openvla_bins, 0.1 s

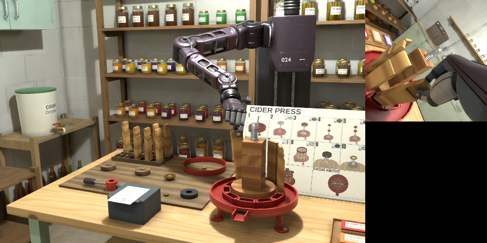R 166 38 1203, -10 98 -16, 22 -13 -97, 2, tips 13 28 104, 14 48 105, 6 38 53, -9 36 47, -18 35 43. Base. Camera 526, -2 -98 -22

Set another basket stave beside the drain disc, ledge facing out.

128 129 128 127 128 128 1 128 128 128 128 128 128 128 128 128 128 128 128 128 128 128 128 128 128
